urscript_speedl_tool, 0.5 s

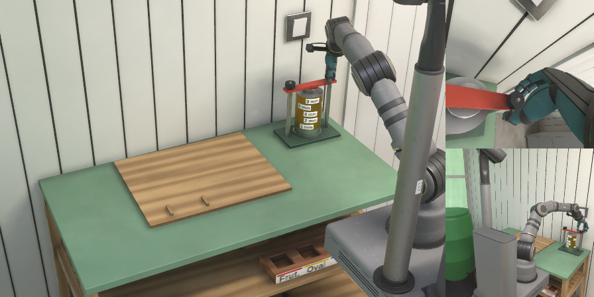R 318 905 1859, 0 100 -2, 17 2 99, 41, tips 13 12 105, 18 66 106, 3 66 106. Base. Camera 1096, 0 53 85, 100 1 0

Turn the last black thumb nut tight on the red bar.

speedl(in_tool([0.001, 0.000, -0.002, -0.01, -0.02, -1.91]), a=5)
rq_move(123)
set_thumb([0.000, 0.000, 0.000])
set_index([0.000, 0.000, 0.000])
set_middle([0.002, 0.001, 0.000])
set_base([0.000, 0.000, 0.000])
